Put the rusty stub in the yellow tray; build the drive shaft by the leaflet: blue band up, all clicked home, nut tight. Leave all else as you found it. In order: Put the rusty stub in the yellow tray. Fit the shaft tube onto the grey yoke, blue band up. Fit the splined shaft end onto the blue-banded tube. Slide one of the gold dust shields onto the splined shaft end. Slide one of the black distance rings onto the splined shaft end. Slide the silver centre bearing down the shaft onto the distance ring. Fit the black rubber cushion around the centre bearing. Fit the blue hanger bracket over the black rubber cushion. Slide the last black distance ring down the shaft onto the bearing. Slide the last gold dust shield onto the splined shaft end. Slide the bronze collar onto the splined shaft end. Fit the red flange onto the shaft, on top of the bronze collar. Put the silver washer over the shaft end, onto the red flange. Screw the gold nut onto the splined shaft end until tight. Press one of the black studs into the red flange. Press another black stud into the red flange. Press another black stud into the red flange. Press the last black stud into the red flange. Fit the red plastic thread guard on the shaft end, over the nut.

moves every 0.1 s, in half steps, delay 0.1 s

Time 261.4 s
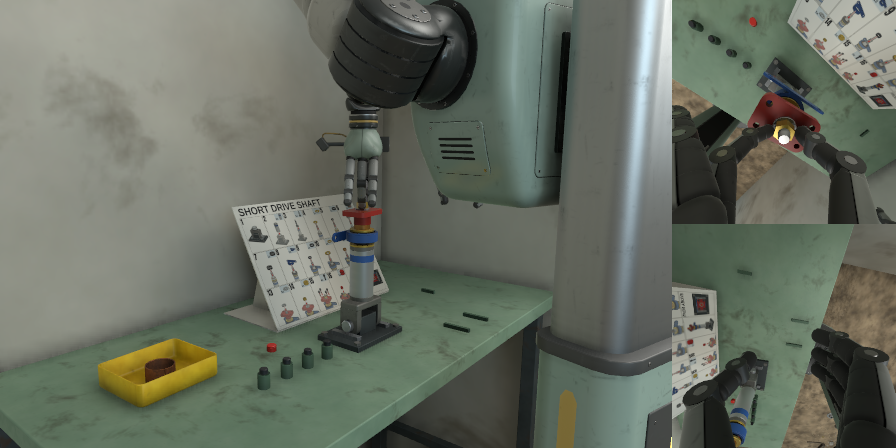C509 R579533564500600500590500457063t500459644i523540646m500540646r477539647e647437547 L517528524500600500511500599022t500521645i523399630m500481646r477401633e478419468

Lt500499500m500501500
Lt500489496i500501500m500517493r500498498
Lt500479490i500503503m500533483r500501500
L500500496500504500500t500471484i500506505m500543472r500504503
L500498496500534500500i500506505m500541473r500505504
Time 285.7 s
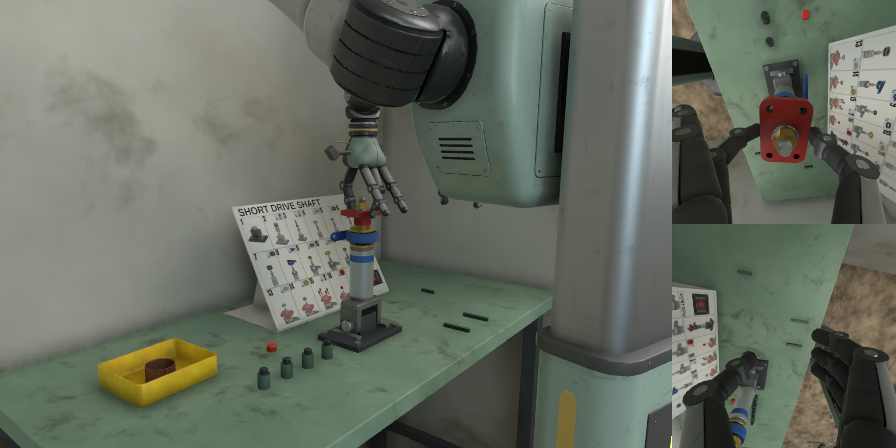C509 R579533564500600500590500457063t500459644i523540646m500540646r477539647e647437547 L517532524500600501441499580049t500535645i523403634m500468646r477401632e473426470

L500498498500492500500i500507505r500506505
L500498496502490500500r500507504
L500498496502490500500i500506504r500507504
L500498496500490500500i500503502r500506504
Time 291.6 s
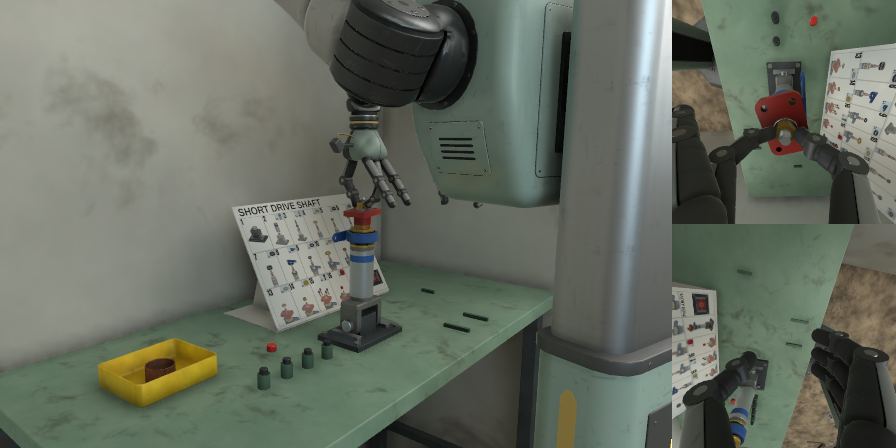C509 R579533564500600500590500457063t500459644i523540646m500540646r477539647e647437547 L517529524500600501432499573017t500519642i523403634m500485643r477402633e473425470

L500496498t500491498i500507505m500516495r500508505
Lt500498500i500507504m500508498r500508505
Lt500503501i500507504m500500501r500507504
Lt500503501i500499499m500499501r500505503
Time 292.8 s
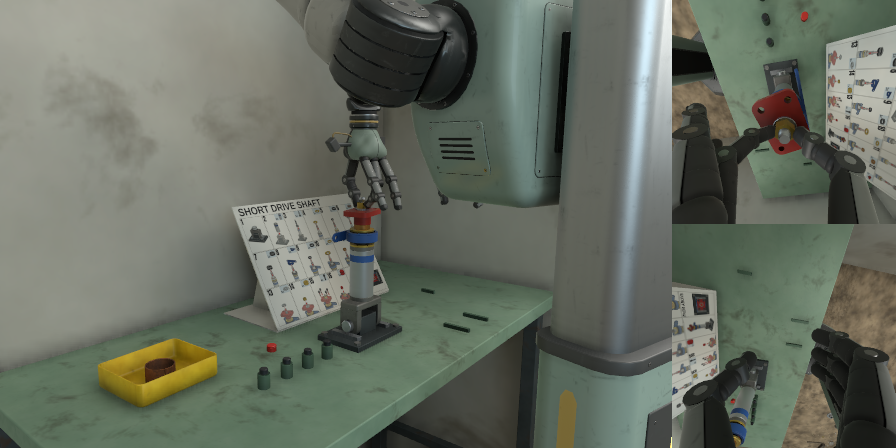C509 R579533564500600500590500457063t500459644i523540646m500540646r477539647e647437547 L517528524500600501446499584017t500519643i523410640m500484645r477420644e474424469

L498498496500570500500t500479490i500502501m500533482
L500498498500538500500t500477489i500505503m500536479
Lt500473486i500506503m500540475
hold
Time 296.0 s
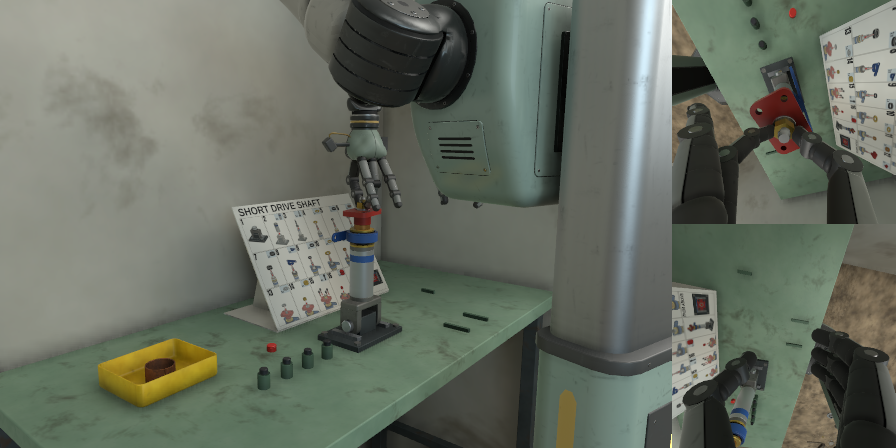C509 R579533564500600500590500457063t500459644i523540646m500540646r477539647e647437547 L517528524499600501460498592015t500517644i523412641m500484646r477407637e475423469

L498498494500566502500i500499499r500507504e516484497
L500498496500532500500r500507504
L500498496i500498499r500507504
Lr500507504
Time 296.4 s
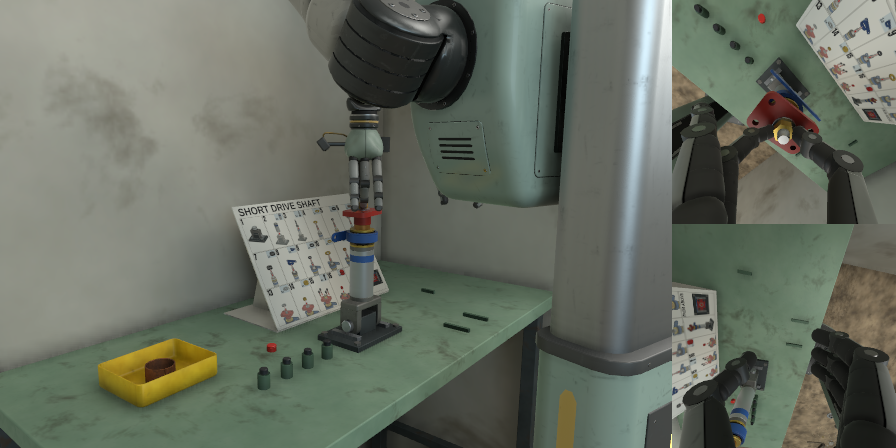C509 R579533564500600500590500457063t500459644i523540646m500540646r477539647e647437547 L517528524499600501496499600016t500517644i523414642m500483646r477415642e477420468

hold
L500498496502508500500
L500498496502518500500
L500498496500520500500
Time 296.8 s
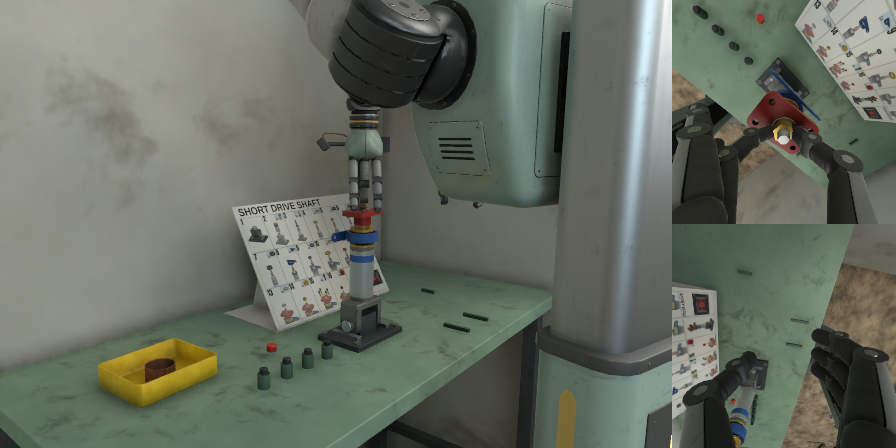C509 R579533564500600500590500457063t500459644i523540646m500540646r477539647e647437547 L517528524499600502499498600016t500517644i523412641m500483646r477421645e477420468

hold
hold
L500498496502512500500
L500498496502518500500
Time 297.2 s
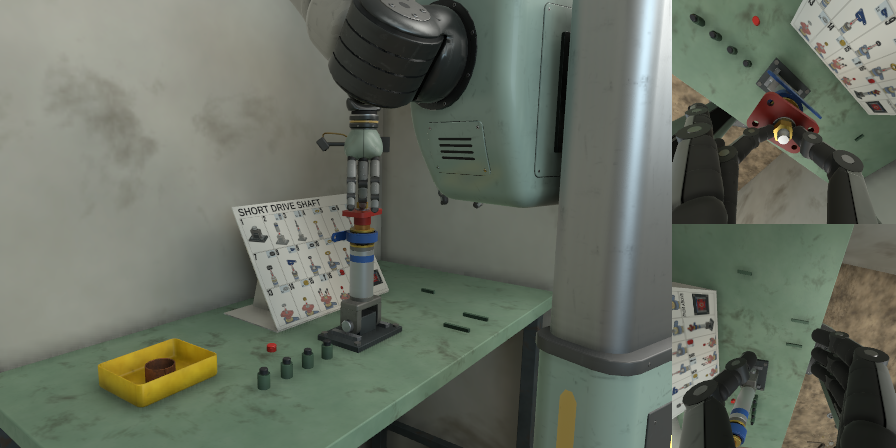C509 R579533564500600500590500457063t500459644i523540646m500540646r477539647e647437547 L517528524499600501507499600017t500517644i523412641m500483646r477421645e477420468

L500498496500514500500
L500498496500508500500
hold
hold
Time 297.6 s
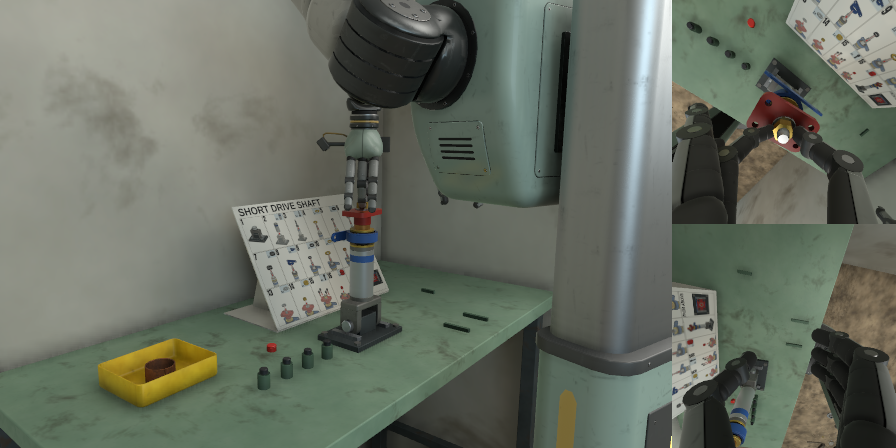C509 R579533564500600500590500457063t500459644i523540646m500540646r477539647e647437547 L517528524499600501512499599017t500518644i523412641m500483646r477421645e478419468

hold
Lt500474487m500539477r500501500
Lt500488495m500519492
Lt500501500m500500501r500499500
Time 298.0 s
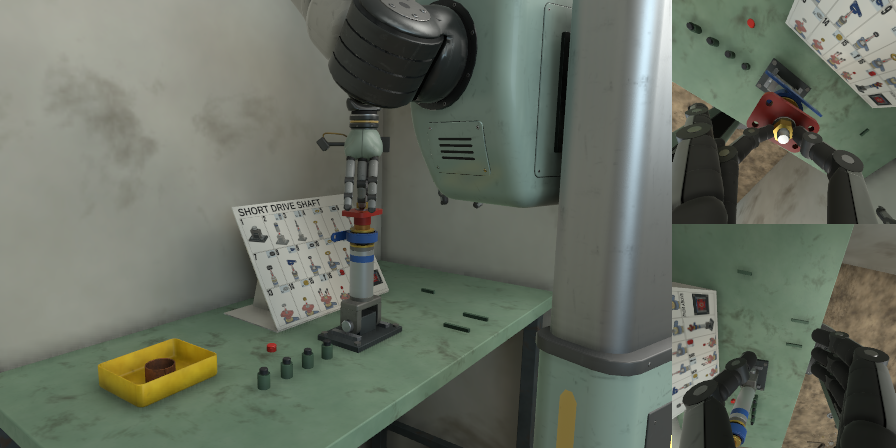C509 R579533564500600500590500457063t500459644i523540646m500540646r477539647e647437547 L517528524499600501512499599017t500518644i523412641m500483646r477422645e478419468

Lm500499500r500499500
hold
Lt500500499m500500499
Lt500501500m500499500
Lm500499500
hold
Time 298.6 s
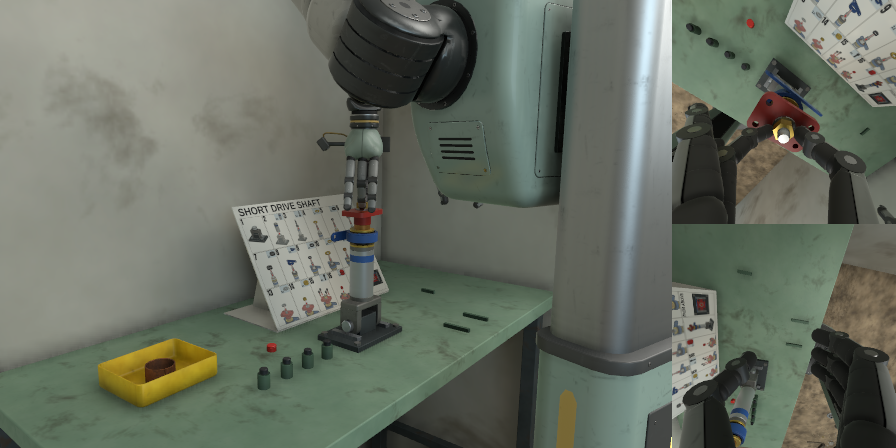C509 R579533564500600500590500457063t500459644i523540646m500540646r477539647e647437547 L517528524499600501513499599023t500521644i523412641m500480646r477421645e478419468

L498498496500478500500t500502500m500498500
L498498496500446500500m500499500
L500498498502428500500e492514505
L500498498502426500500i500495496m500499500r500492495
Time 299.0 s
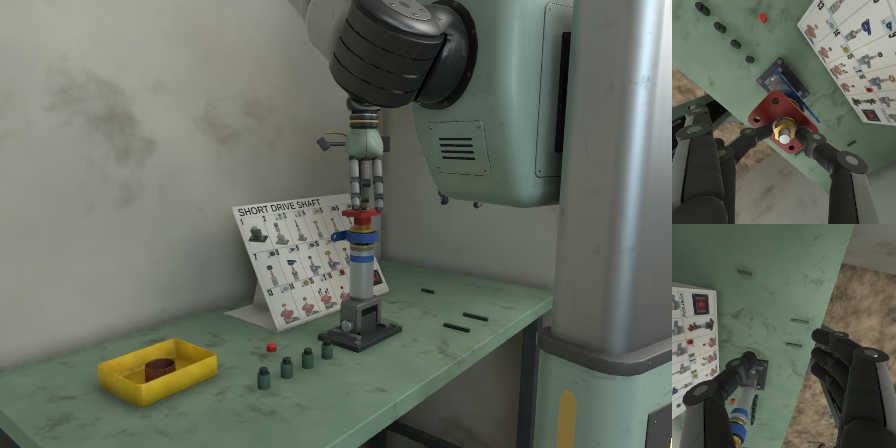C509 R579533564500600500590500457063t500459644i523540646m500540646r477539647e647437547 L517528524499600501487499599025t500522644i523412641m500479646r477421645e476421468

L500498496500448500500t500501500i500491493r500487492
Li500493495r500483489
L500500496500496500500i500493495m500499500r500484490
Li500489491r500489492
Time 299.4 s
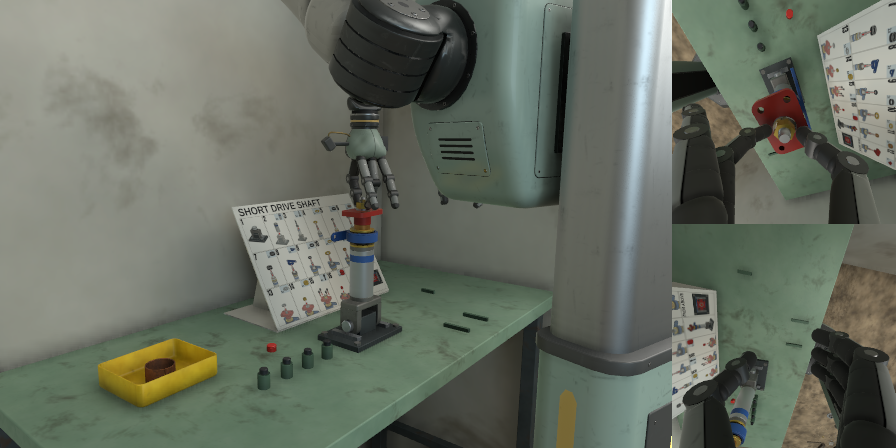C509 R579533564500600500590500457063t500459644i523540646m500540646r477539647e647437547 L517528524499600501457498590027t500523645i523406637m500478646r477405635e475423469

Lm500501500r500492494
Lt500499500m500503499r500496497
L498500498498500498500t500501500m500500501r500498498
Lt500497500m500503500
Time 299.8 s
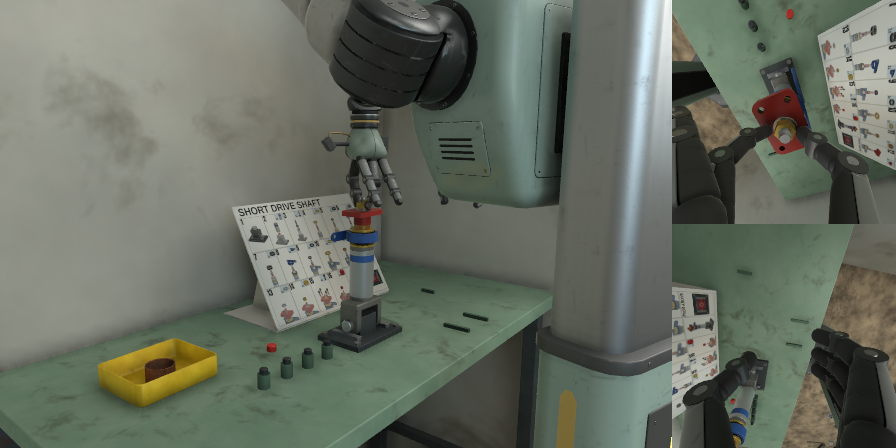C509 R579533564500600500590500457063t500459644i523540646m500540646r477539647e647437547 L517528524499600501458498591026t500523645i523399631m500479646r477397629e475423469

Lt500496500m500504500
Lm500505500
Lt500496500m500505500
Lt500499500m500503499
Lt500487495i500501500m500520491r500498498
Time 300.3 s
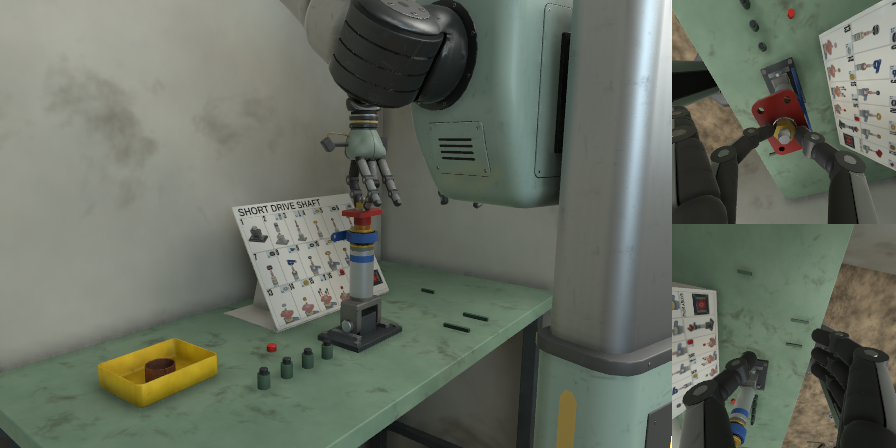C509 R579533564500600500590500457063t500459644i523540646m500540646r477539647e647437547 L517528524500600501458499591020t500520645i523399631m500482647r477401633e475423469

Lt500477489i500504503m500535480r500501501
Lt500471485i500506505m500542473r500504503
L498498496500522500500i500506505r500506504
L498498496502554500500t500472485i500504503r500506504
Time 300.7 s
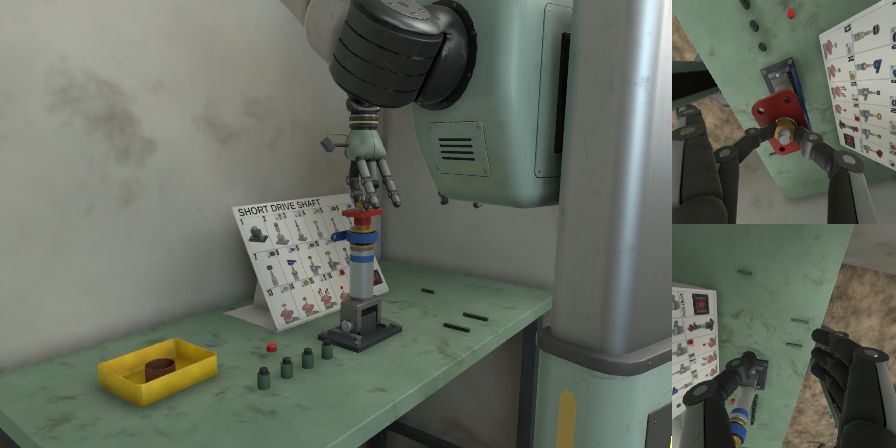C509 R579533564500600500590500457063t500459644i523540646m500540646r477539647e647437547 L517529524500600500460500592016t500518644i523406636m500484646r477404635e475423469

L498498496502570500500i500504502r500507504e516482497
L498498496500574500500i500503502r500507504
L498498496500554500500i500503502r500507504
Li500506503r500507504
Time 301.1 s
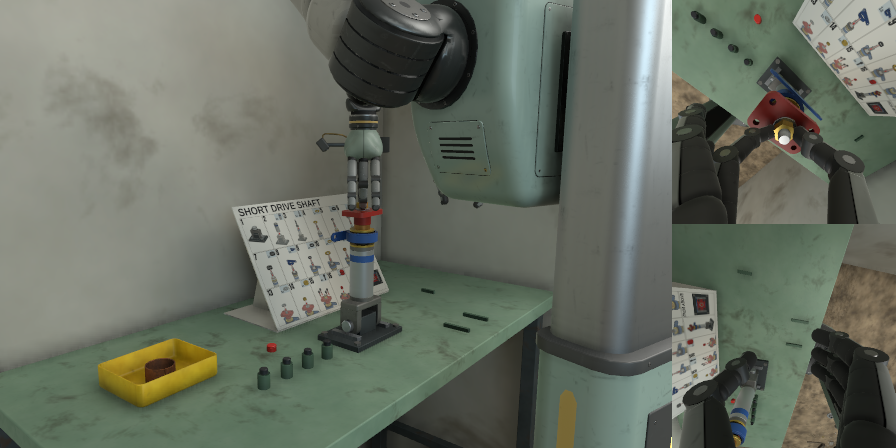C509 R579533564500600500590500457063t500459644i523540646m500540646r477539647e647437547 L517529524500600500508500600016t500518644i523410639m500484646r477412640e477420468

Lt500472486i500504502r500507504
L500498496i500503502r500507503
L500498496502504500500i500504502
L500498496502512500500
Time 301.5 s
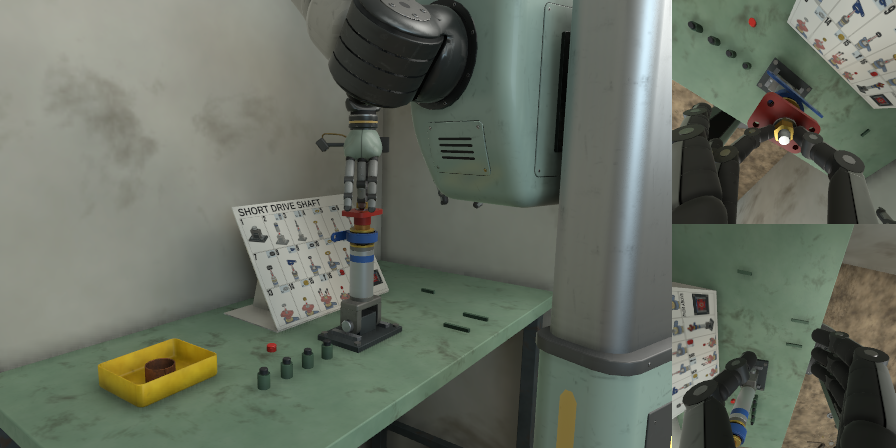C509 R579533564500600500590500457063t500459644i523540646m500540646r477539647e647437547 L517529524500600500512500599016t500518644i523414642m500484646r477421644e478419468

L500498496500524500500i500502501
L500498496500522500500i500502501
L500498496502512500500
hold
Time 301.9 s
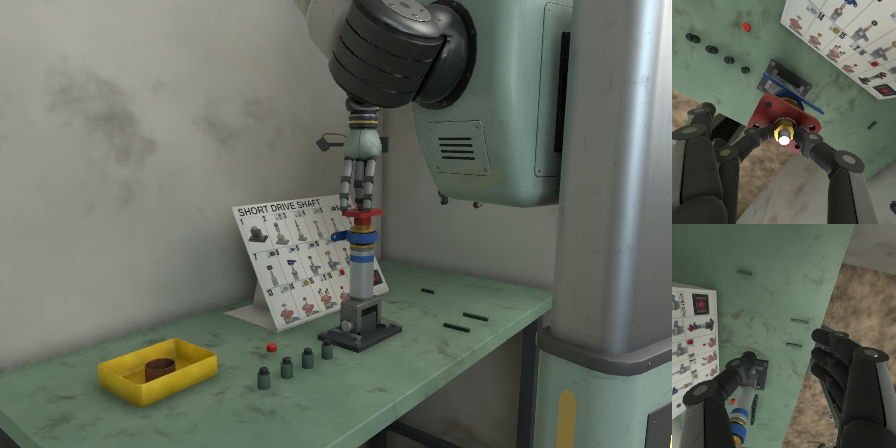C509 R579533564500600500590500457063t500459644i523540646m500540646r477539647e647437547 L517528524500600501523500597017t500518644i523418644m500484646r477422645e478419468

L500498496500504500500
hold
hold
L500498496500510500500
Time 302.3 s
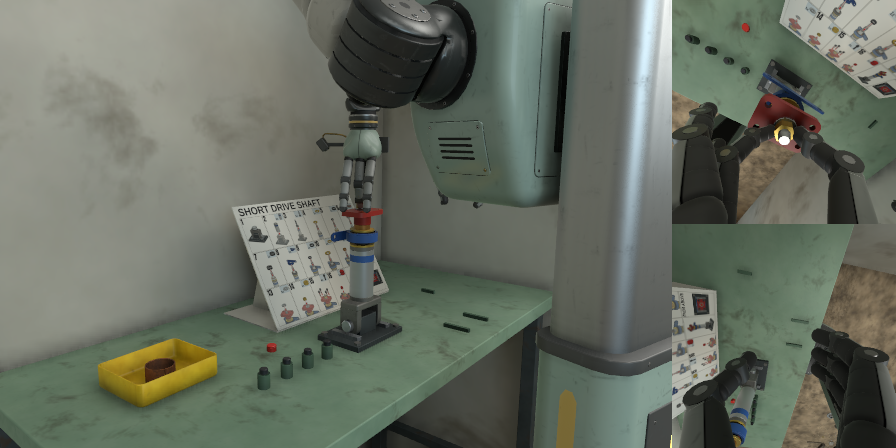C509 R579533564500600500590500457063t500459644i523540646m500540646r477539647e647437547 L517528524500600501523500597016t500518644i523419644m500484646r477422645e478419468

L500498496500518500500
L500498496502516500500
hold
hold
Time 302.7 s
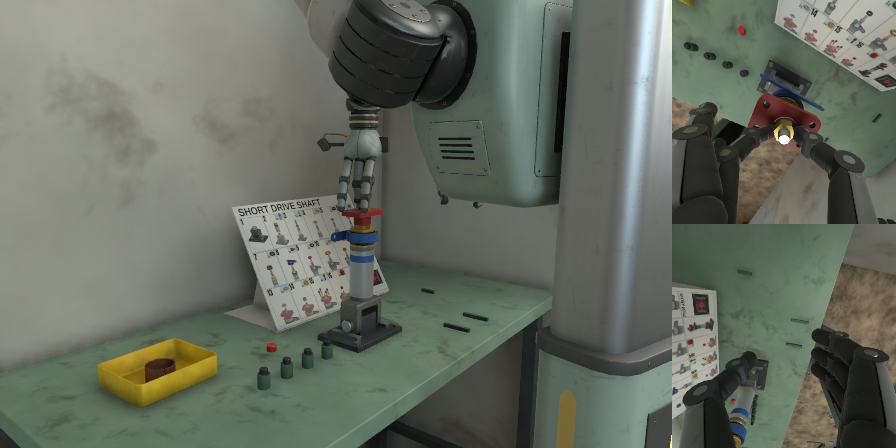C509 R579533564500600500590500457063t500459644i523540646m500540646r477539647e647437547 L517528524500600501530499595017t500519644i523419644m500484646r477422645e479418468

L498498498500504500500
hold
Lt500474487i500501500m500538477
Lt500488495m500519492
Lt500501500i500499500m500501500
Li500499500m500499500
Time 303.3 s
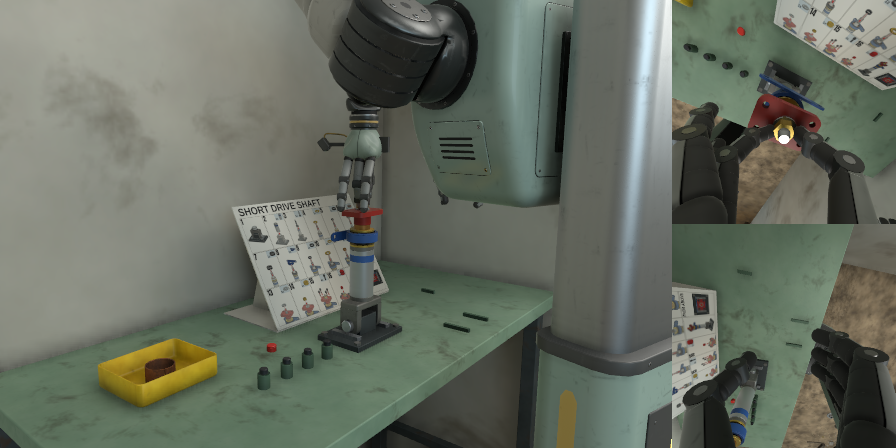C509 R579533564500600500590500457063t500459644i523540646m500540646r477539647e647437547 L517528524500600501531499595019t500520644i523420644m500483646r477422645e479418468

hold
Lt500500499
Lt500501500i500499499m500499500r500498499
Lt500502500
Lt500501500m500500499
L500498496500476500500t500502500m500499499
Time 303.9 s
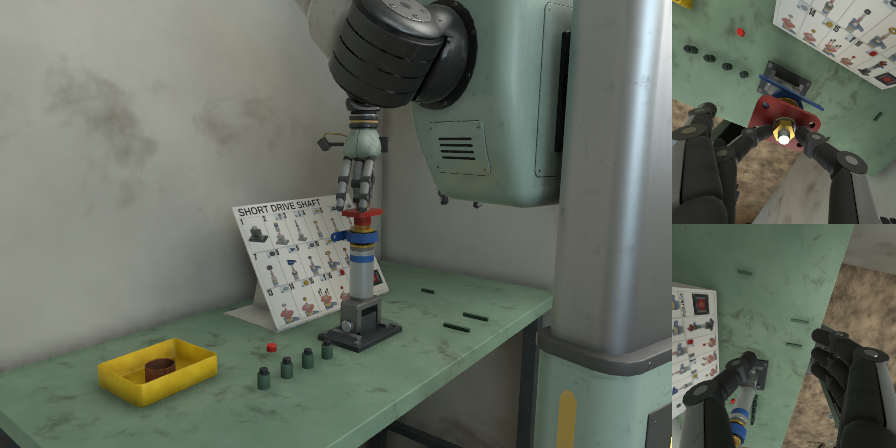C509 R579533564500600500590500457063t500459644i523540646m500540646r477539647e647437547 L517528524500600501532499595024t500522644i523419644m500480647r477421644e479418468

L500498496500442500500t500501500
L500498498500424500500i500497499m500498500r500497499e490516505
L498498498500422500500i500489493r500489494
L500500496500446500500i500487491m500498501r500487492
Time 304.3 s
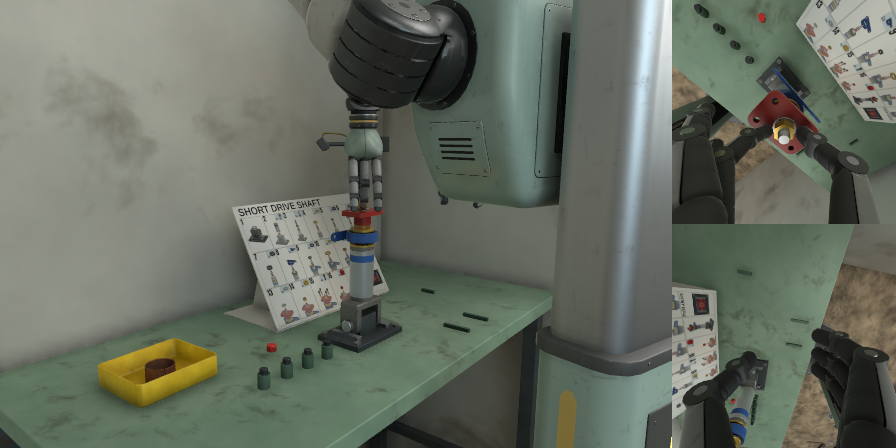C509 R579534564500600500590500457063t500459644i523540646m500540646r477539647e647437547 L517528524500600501490499599026t500523644i523416643m500479646r477419643e477420468

L500500496500476500500t500501501i500485489r500487492
Li500489492r500490493
Lr500493495
Lt500499500i500495496m500501500r500492494
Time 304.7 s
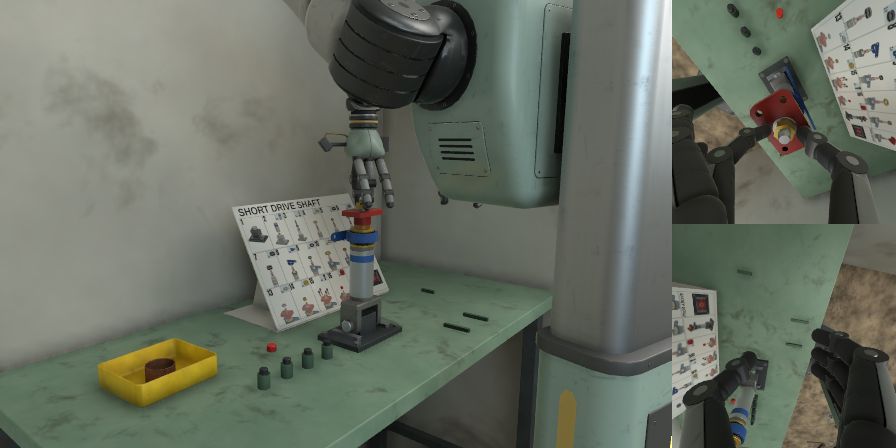C509 R579533564500600500590500457063t500459644i523540646m500540646r477539647e647437547 L517528524500600501472499596028t500524645i523401632m500478647r477405635e475422469

Lt500496500m500504500
Lt500494500m500505500
Lm500505500
Lt500495500m500505500r500499499
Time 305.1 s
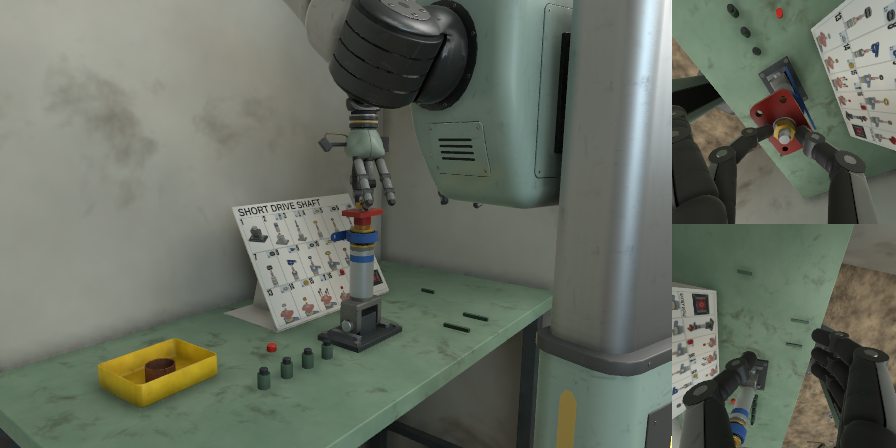C509 R579533564500600500590500457063t500459644i523540646m500540646r477539647e647437547 L517528524500600501472499596022t500521645i523397629m500481647r477398630e475422469

Lt500500499m500502500
Lt500491497i500502502m500513495r500501501
Lt500480491i500505504m500529485r500505504
Lt500470484i500506505m500542473r500506505
L500498496500522500500t500470484i500506505m500541473r500506505
L500496496500554500500t500470484i500506505m500541473r500506505
